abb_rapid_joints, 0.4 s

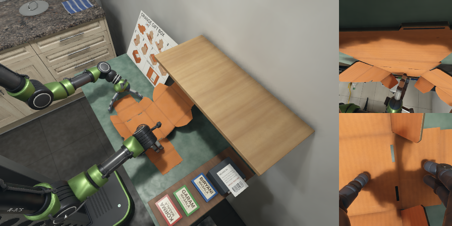R joints -9 -1 94 34 -76 87, 510 -107 24, 28 -7 -96, 4 -100 8, 84, tips 0 -51 146, 12 50 147, -12 50 146. L joints 18 7 70 61 -68 150, 501 168 10, -17 -74 -66, 98 -19 -4, 126, tips 0 101 128, 12 -102 129, -12 -102 129. Torso joints 788. Base. Camera 349 -474 925, 30 44 -85, 83 -55 1
T_ROB_R: MoveAbsJ [-9.1,-1.2,94.0,34.4,-75.9,86.9], vmax, fine, tool0;
T_ROB_R: g_MoveTo 83.6;
T_ROB_R: Set_thumb [0.0,-50.6,145.7];
T_ROB_R: Set_index [11.5,50.0,146.6];
T_ROB_R: Set_middle [-11.5,50.1,146.3];
T_ROB_L: MoveAbsJ [17.8,7.1,69.9,60.8,-67.9,150.5], vmax, fine, tool0;
T_ROB_L: g_MoveTo 126.1;
T_ROB_L: Set_thumb [0.0,101.1,128.1];
T_ROB_L: Set_index [11.5,-102.4,128.7];
T_ROB_L: Set_middle [-11.5,-101.8,128.9];
Set_torso [788.5];
Set_base [0.0,0.0,0.0];

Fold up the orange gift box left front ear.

T_ROB_R: MoveAbsJ [-10.0,-1.0,93.0,32.7,-74.9,87.7], vmax, fine, tool0;
T_ROB_R: g_MoveTo 88.1;
T_ROB_R: Set_thumb [0.0,-55.6,145.8];
T_ROB_R: Set_index [11.5,49.5,146.6];
T_ROB_R: Set_middle [-11.5,50.5,146.9];
T_ROB_L: MoveAbsJ [14.7,2.6,75.3,60.4,-65.0,153.4], vmax, fine, tool0;
T_ROB_L: Set_thumb [0.0,104.1,126.1];
T_ROB_L: Set_index [11.5,-102.5,128.8];
T_ROB_L: Set_middle [-11.5,-102.1,128.6];
Set_base [0.0,-0.1,0.0];
